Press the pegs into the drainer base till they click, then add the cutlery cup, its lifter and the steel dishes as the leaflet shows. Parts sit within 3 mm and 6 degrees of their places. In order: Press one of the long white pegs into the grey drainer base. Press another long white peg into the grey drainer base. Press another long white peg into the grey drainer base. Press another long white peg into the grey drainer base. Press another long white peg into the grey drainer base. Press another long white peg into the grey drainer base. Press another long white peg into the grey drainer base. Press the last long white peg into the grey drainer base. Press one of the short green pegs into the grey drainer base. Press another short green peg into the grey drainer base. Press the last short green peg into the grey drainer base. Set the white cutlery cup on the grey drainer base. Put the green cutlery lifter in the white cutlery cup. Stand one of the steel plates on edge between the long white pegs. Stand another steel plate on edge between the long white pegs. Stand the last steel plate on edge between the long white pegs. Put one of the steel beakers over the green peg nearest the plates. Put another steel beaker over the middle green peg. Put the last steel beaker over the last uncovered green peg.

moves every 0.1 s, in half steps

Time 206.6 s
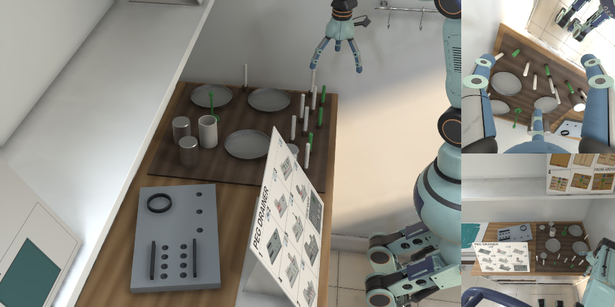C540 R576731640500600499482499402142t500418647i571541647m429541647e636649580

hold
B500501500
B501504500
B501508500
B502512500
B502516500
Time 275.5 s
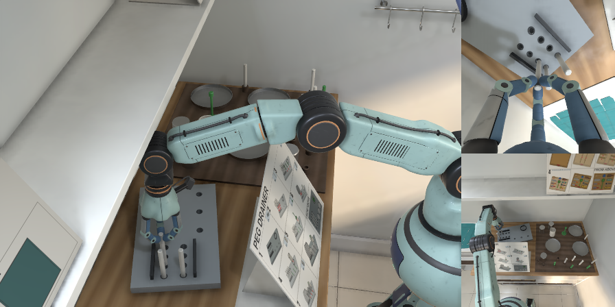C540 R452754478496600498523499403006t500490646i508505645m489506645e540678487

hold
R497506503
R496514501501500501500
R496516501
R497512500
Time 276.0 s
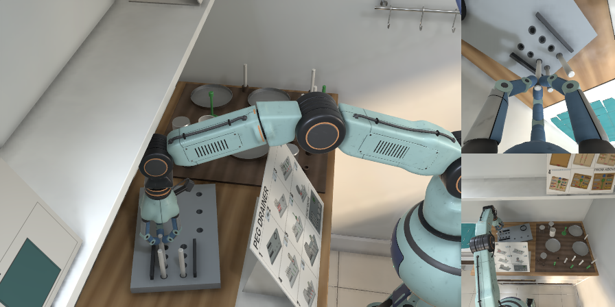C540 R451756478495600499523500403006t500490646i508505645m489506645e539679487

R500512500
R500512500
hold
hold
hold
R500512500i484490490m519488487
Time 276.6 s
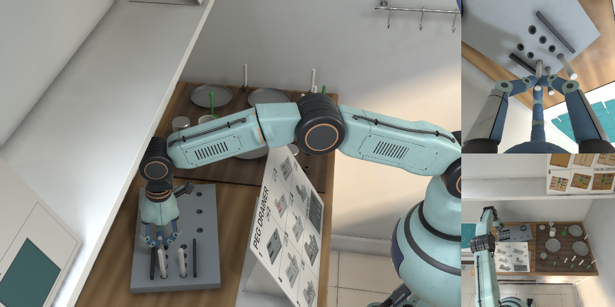C540 R451758478495600499523500403006t500490646i508505645m489506645e539679487

R500520500
R500522500t499515492
R500524500
R500528500
R500528500
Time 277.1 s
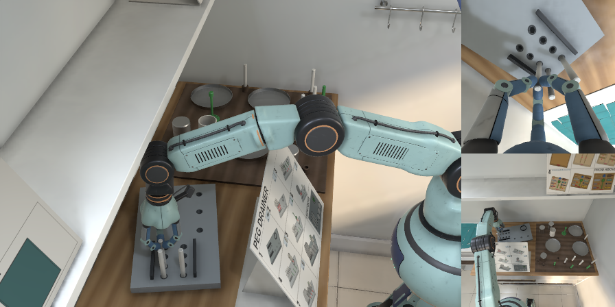C540 R451761478494600499523500403006t500490646i508505645m489506645e539680487

R503526500i481489487m519489488
hold
Rt500515491i481489487m520489487
hold
Rt500512493i485491490m516491490
R499516499t500504498i495497497m506497497
R499510499t500499500i501500500m499500500
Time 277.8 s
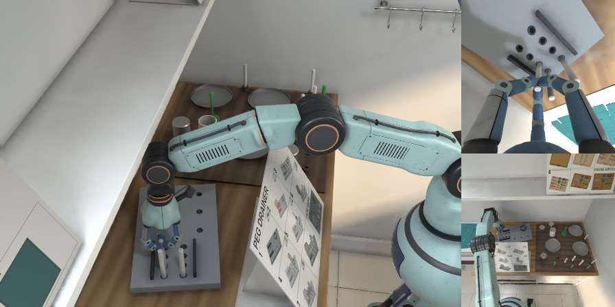C540 R451761478494600499523500403006t500489645i508505645m489506645e539680487

R499506501t500497500i503501500m498501500
R499502501t500495500i504502500m496502500
R500496500t500485501i514508501m488507501
R500494500t500485501i514508501m487508501
R500480500t500490501i510506501m492505501
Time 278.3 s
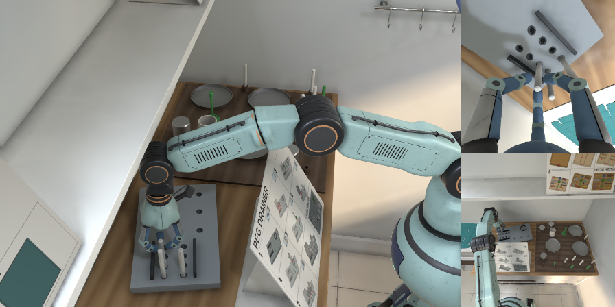C540 R451761478495600499523500403031t500476646i519511645m479512646e539680487

R503466503i504502501
R511460520500500503500
R522462545500502506500
R534460566501504510500
R543462582501506510500
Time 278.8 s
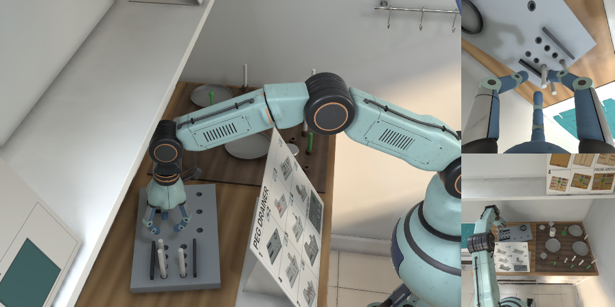C540 R455750487490600499522501402038t500473646i523513646m476514646e545666492

R550468590501506510500
R550474593501506510500
R554478597501508507500
R554484594500508506500
R554488594501506504500
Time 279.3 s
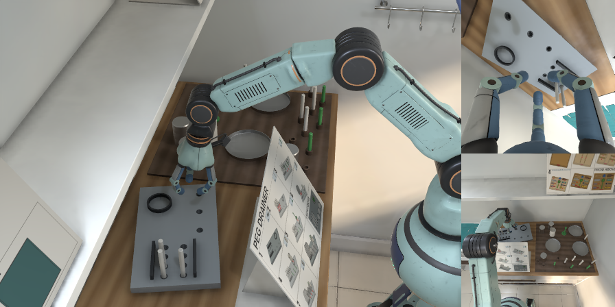C540 R469743513482598500515503401038t500473646i523513646m476514646e560648503

R557490597501506504500
R558494596500508503500
R559496593501508501500
R560498592501506501500
R560500592500506500500
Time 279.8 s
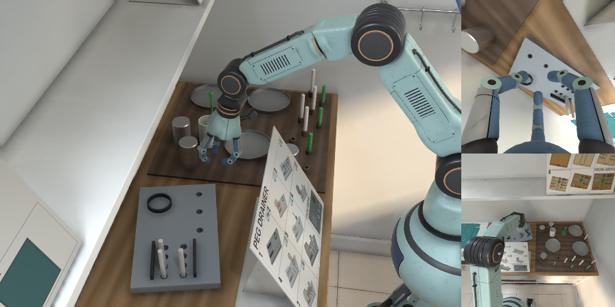C540 R485742539478598502509504400038t500473646i523513646m476514646e571640512

R562500590500506497500
R563502592500506497500
R564504587500508497500
R566504586500508497500
R570504588502506496500
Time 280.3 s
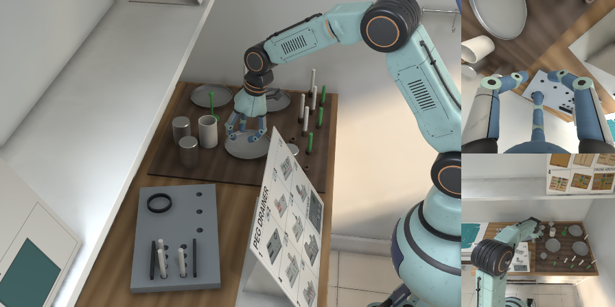C540 R503742564479598502502502400038t500473646i523513646m476514646e579638521

R569504586500506494500
R572506586500508494500
R572508581499508493500
R573508579499506493500
R575510581499506493500
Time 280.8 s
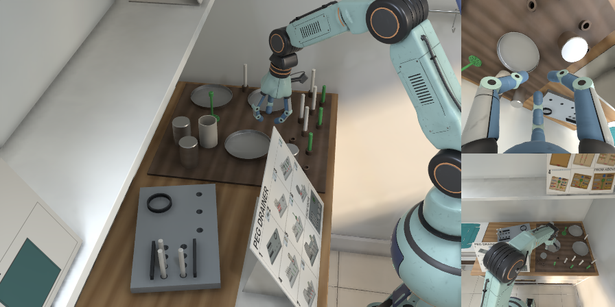C540 R523744587484599502496501400038t500473646i523513646m476514646e584639531

R578514578499506490500
R576514577499506487500
R578516575499506487500
R574518571499506487500
R563520562498506489500
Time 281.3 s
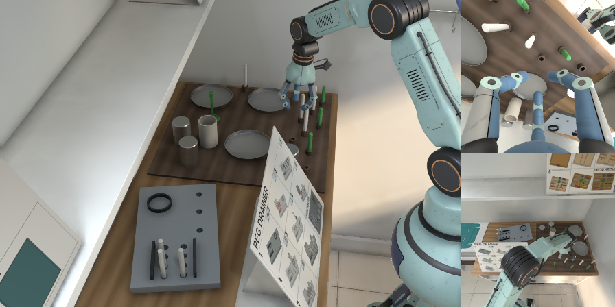C540 R544748608494600500491500400038t500473646i523513646m476514646e588644543

R553520552499506490500
R535518535500504492500
R518516516
R508510506
hold
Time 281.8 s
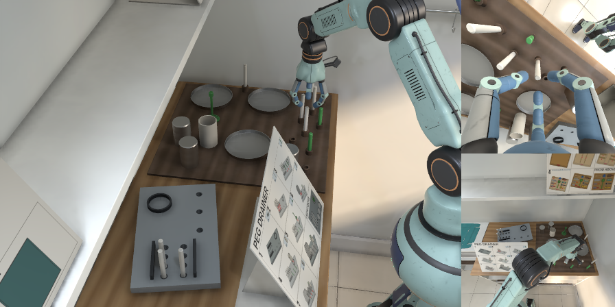C540 R553753616500600500488500401038t500473646i523513646m476514646e589648549

hold
hold
R497510500t500512500i490494500m510495500
R496522498
R497526500t500512500i490494500m510494500
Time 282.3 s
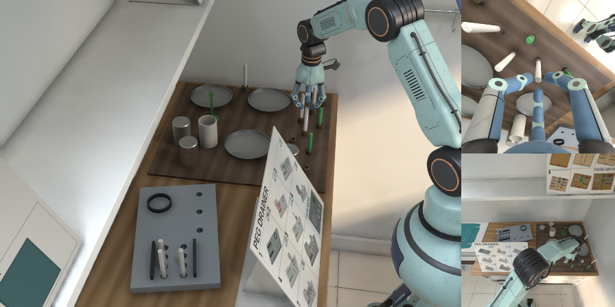C540 R552755616500600500488500401020t500483647i516509647m483510647e588649550

R499524499t500505500i495497500m509495500
R500522500t500505500i495498500m504497500
R500518500i496498500m504497500
Rt500507497i491495496m507496496
Rt500513493i483490489m516491489
